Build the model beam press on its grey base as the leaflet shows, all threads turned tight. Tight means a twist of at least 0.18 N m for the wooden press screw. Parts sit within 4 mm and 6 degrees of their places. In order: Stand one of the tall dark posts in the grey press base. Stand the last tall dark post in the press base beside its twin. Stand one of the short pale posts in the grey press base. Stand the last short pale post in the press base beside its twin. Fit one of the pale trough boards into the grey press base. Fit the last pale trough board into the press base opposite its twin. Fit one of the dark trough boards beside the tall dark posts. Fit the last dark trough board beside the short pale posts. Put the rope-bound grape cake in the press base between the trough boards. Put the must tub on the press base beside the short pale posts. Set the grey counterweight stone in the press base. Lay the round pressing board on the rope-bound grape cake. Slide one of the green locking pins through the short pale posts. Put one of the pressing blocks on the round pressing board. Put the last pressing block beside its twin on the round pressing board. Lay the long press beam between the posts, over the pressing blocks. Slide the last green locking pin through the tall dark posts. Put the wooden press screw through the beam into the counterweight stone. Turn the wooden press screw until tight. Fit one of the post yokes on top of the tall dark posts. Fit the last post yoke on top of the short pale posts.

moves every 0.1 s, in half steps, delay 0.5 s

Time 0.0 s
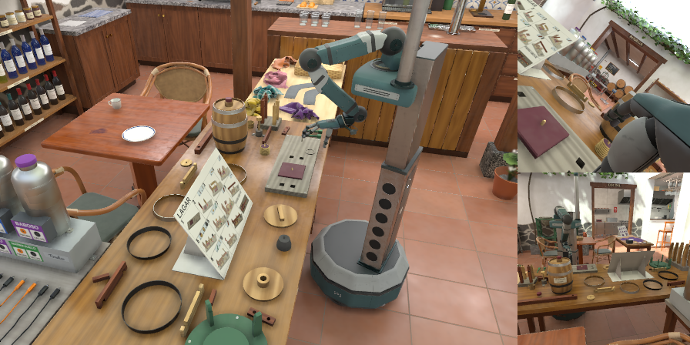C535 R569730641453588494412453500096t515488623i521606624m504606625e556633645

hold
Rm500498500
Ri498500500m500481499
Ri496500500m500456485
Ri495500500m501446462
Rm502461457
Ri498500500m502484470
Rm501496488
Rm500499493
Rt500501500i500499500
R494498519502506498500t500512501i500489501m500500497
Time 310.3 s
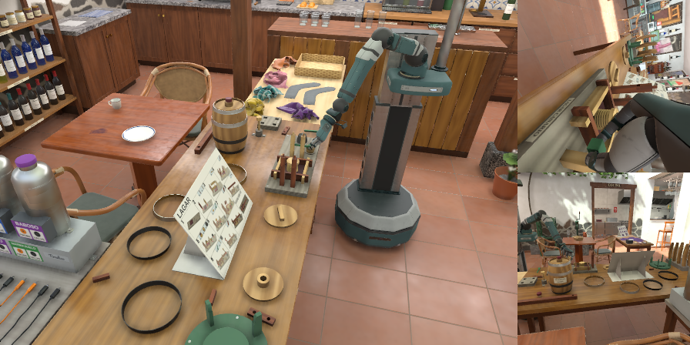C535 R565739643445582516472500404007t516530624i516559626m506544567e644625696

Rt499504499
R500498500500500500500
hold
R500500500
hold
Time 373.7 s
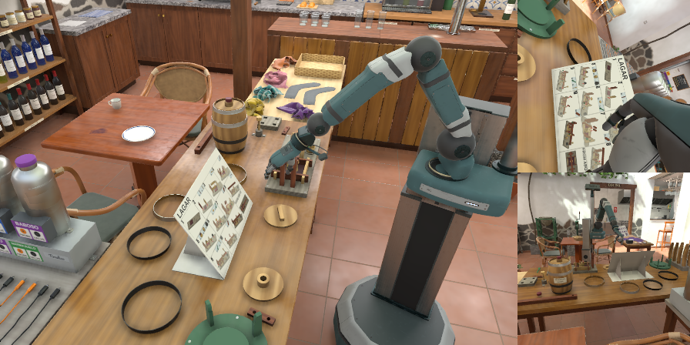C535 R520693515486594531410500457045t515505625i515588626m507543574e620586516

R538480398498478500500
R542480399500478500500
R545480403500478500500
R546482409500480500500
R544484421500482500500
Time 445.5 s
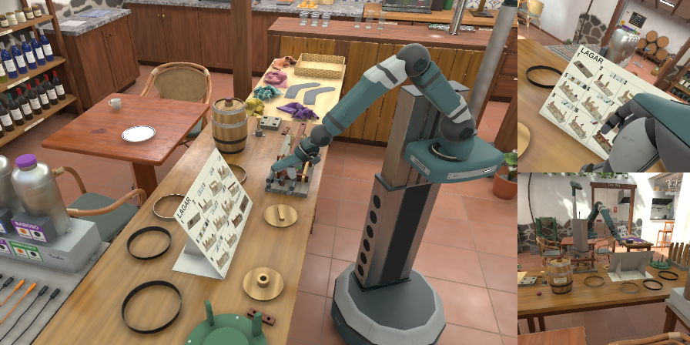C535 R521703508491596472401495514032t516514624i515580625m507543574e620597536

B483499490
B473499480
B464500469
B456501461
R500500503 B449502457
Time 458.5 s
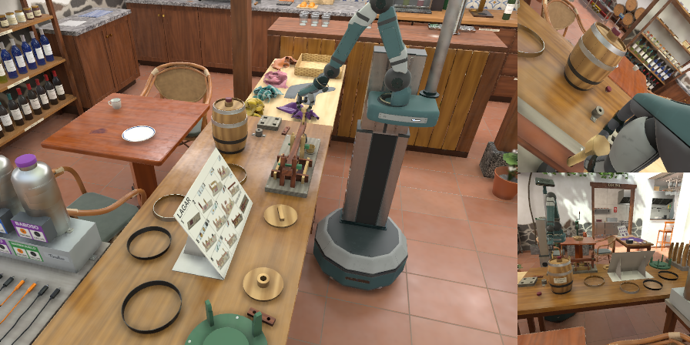C535 R559711687500600500405500532015t515526624i515567625m507545563e627580669

R500510500
R502510500
R502510498
R500510500
R500512500
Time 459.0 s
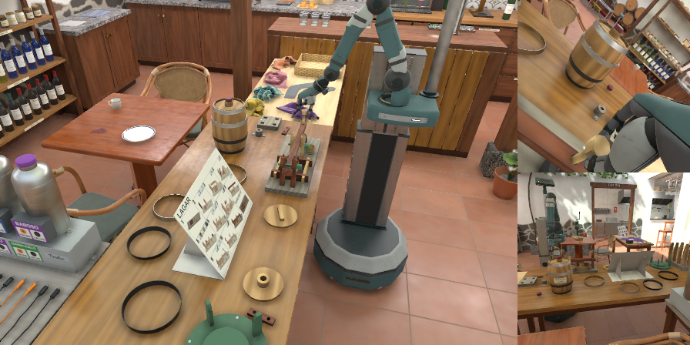C535 R560714687500600500405500532015t515526624i515567625m507545563e624582670

R500512500
R500510500
hold
hold
R500500498
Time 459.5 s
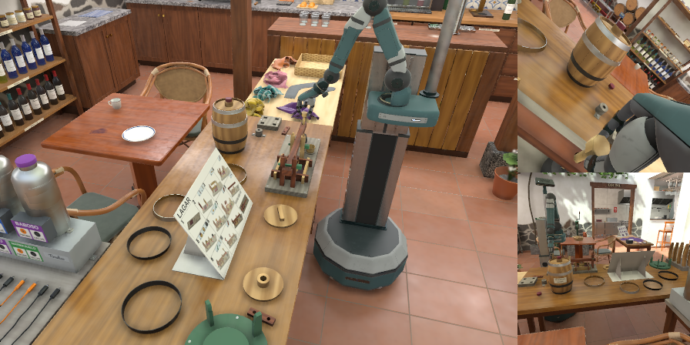C535 R560717687500600500405500532015t515526624i515567625m507545563e621583671

hold
Rt501510498i502490498m500500501
Rt500500499i500500499m500500502
Rt500495500i500505500
Rt495496500i504504500m500500503
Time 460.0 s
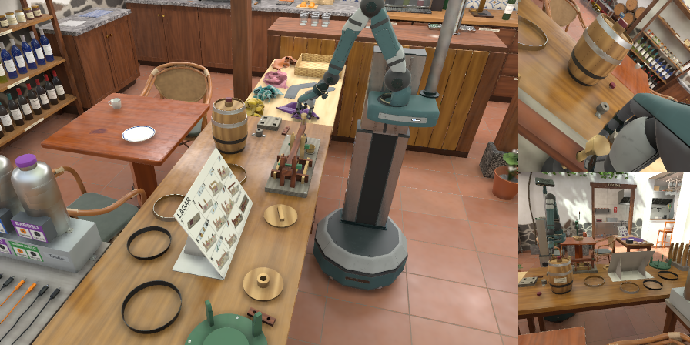C535 R560719687500600500405500532015t515526624i515567625m507545563e619584671

Rt489499500i511500500
Rt484505500i515495500m500500502
Rt486508500i514492500m500500502
Rt493509500i506492500
Rt503511500i499490499
Rt509512499i494488497
Rt511508500i494491498m500500501
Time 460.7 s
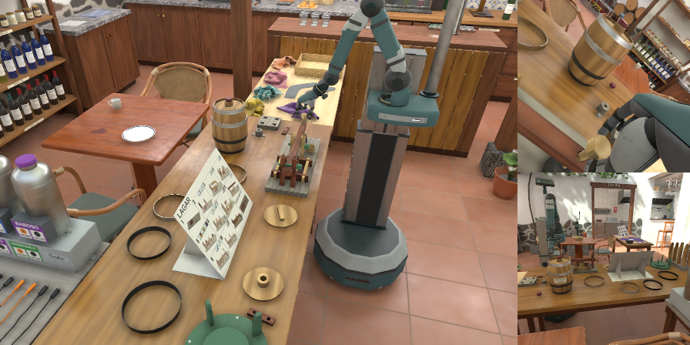C535 R560719687500600500405500532020t507523624i523571625m507545566e619584671

hold
Rt510506499i494493497
Rt511507499i494493497
Rt512507498i493493497
Rt512508498i493493497
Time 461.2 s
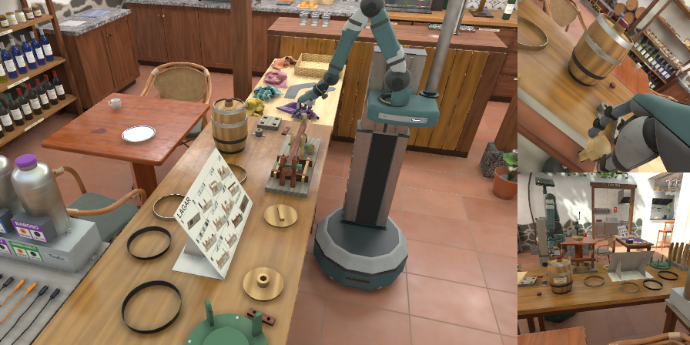C535 R560719687500600500405500532004t499533624i530560625m507544568e619584671

Rt513510497i493492497
Rt512511497i494490497
Rt510512497i495489497
Rt505500500i496501500m500500501
Rt502498499i498503499
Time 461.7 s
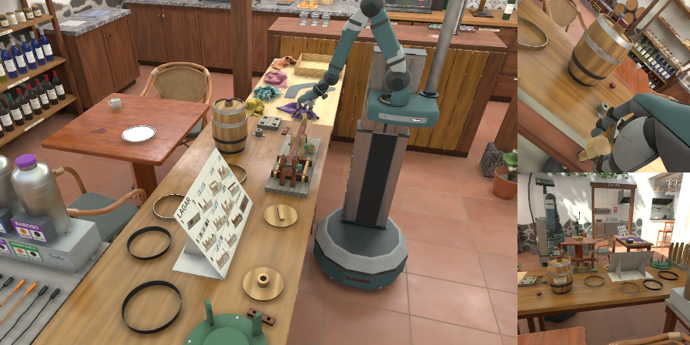C535 R560719687500600500405500532011t505528625i525564626m507544569e619584671

Rt501496499i499504499
Rt498497500i502503500
Rt492499500i508501500
Rt486504500i514496500
Rt484508500i515493500
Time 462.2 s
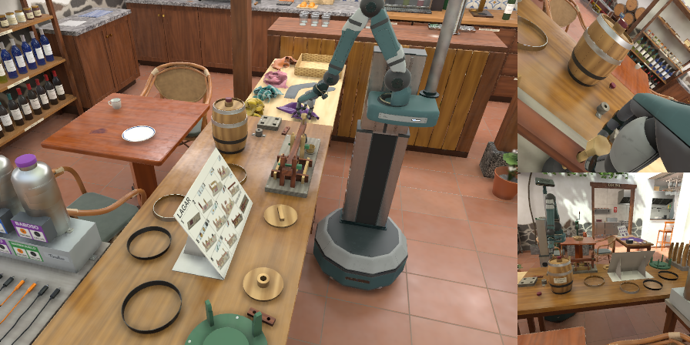C535 R560719687500600500405500532016t514525625i515569626m507544569e619584671

Rt490508500i510492500
Rt499510499i502491499
Rt507512499i495489498
Rt509512499i493488497
Rt511507500i495492498
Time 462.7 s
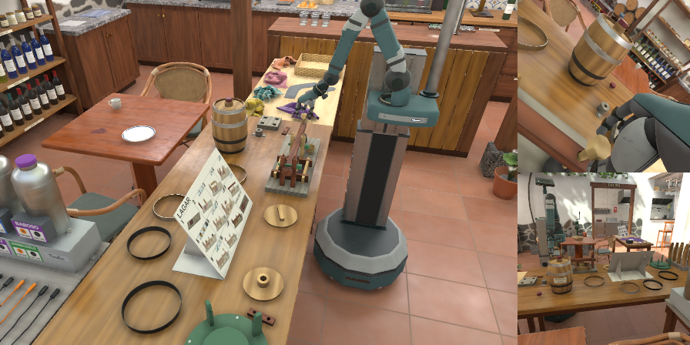C535 R560719687500600500405500532018t504524625i526569626m507544570e619584671

Ri495493498
Rt512507499i494493497
Rt512507498i493493497
Rt513508498i493493497
Rt513509498i493492497
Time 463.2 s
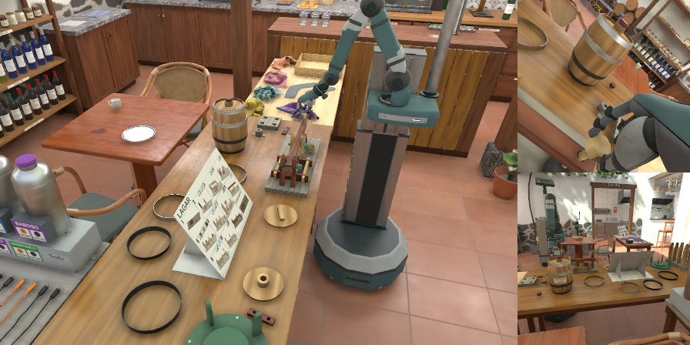C535 R560719687500600500405500532004t499533624i530560625m507544570e619584671

Rt512511497i493491497
Rt511512497i494490497
Rt510513497
Rt504499500i498501500
Rt501496499i499504500
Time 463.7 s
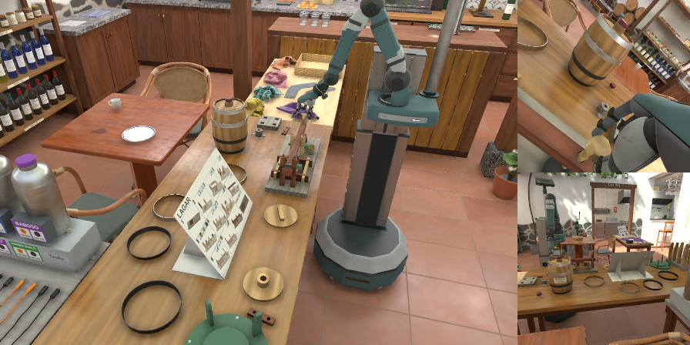C535 R560719687500600500405500532012t505528625i523565626m507544570e619584671

Ri501504499
Rt494498500i505502500
Rt488501500i512499500
Rt484506500i515494500
R500500500t487508500i513492500
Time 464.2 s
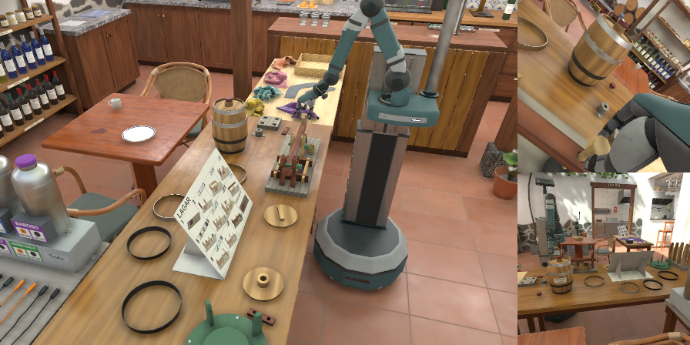C535 R560719687500600500405500532017t515525625i515569626m507544570e619584671

Rt495509500i505491500
Rt504511499i497490498
Rt509513499i493488497
Rt510508500
Rt510507500i495492498
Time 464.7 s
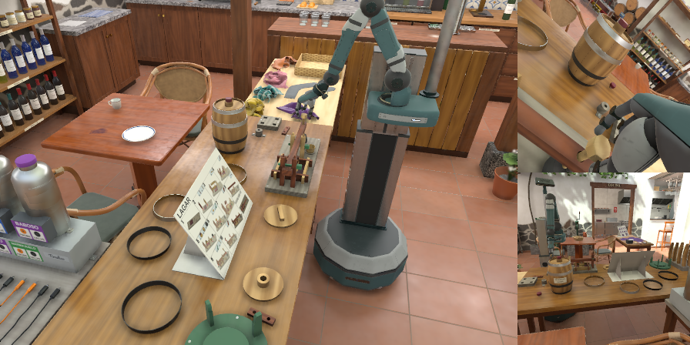C535 R560719687500600500405500532016t500525625i529568626m507544570e619584671

hold
Ri495492497
Rt509508499i495492497
Rt510508499
Ri495492497
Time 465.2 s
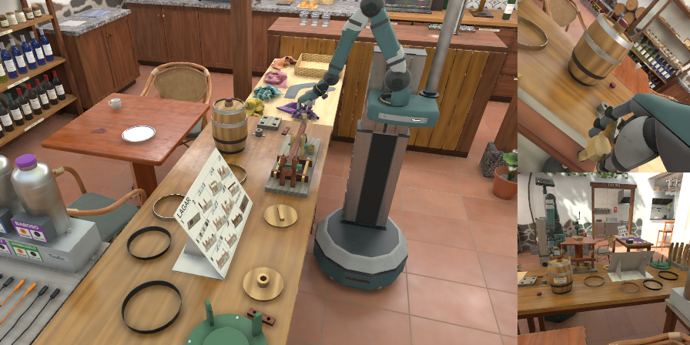C535 R560719687500600500405500532005t499533625i530560625m507544570e619584671

hold
Rt509509498i496492497
Rt506511498i497490497
Rt502506499i499495498
Rt498499499i502502499
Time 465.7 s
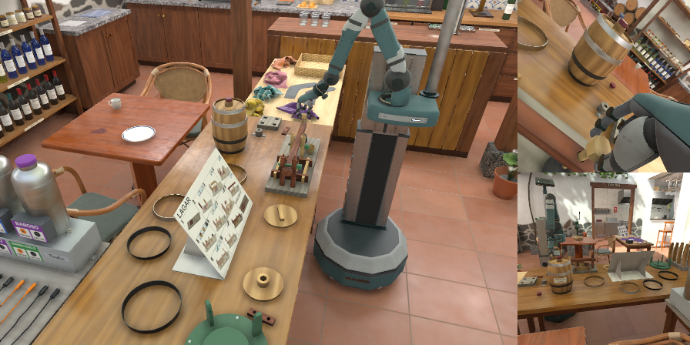C535 R560719687500600500405500532008t502530625i528562626m507544570e619584671

Rt497497500i503504500
Rt501496500i500505500
Rt506495500i494506500
Rt511495500i489505500
Rt511497500i489503500
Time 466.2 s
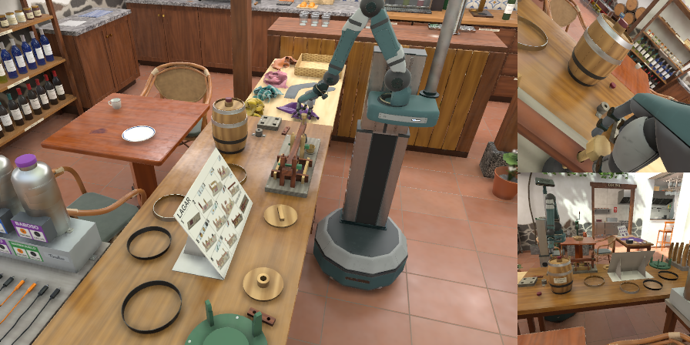C535 R560719687500600500405500532010t503529625i526564626m507544570e619584671

Rt499501500i501499500
Rt502500500i498500500m499499504
Rt503499500m499499505
Rt505506500i496499500
Ri498496500
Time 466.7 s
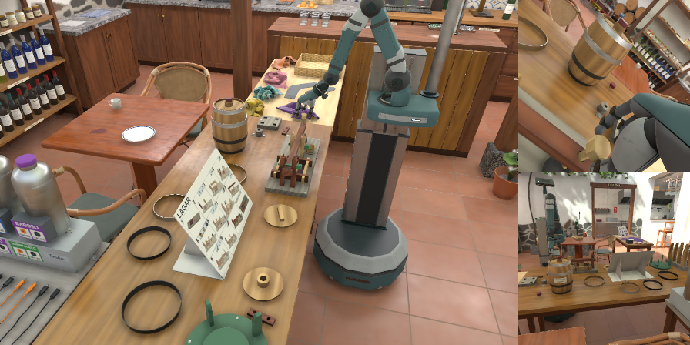C535 R560719687500600500405500532021t510523625i519572625m507544570e619584671

Rt501506500i499495500
Rt501500500i500494500
Rt501504499i501497499
Rt501509498i501494498m500500498
Rt501513496i501491497m500500497
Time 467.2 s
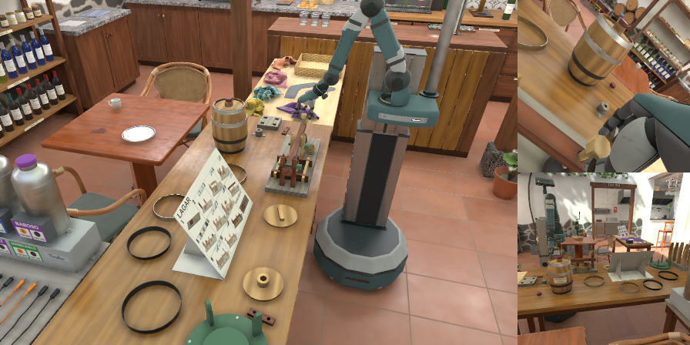C535 R560719687500600500405500532017t514525625i516571626m506543574e619584671

Rt501513497i501490498m500500497
R500496500m500500497
R500494500t501511497m500500497
R500494500m500500497
Rm500500497
hold
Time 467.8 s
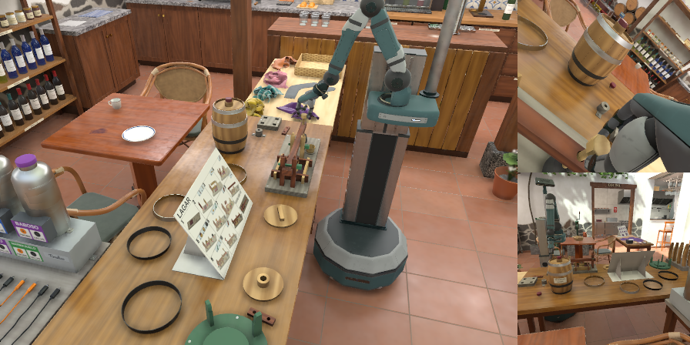C535 R560719687500600500405500532014t515527624i516569625m506543572e619584671

Rm500500497
hold
R500500500m500500497
hold
hold
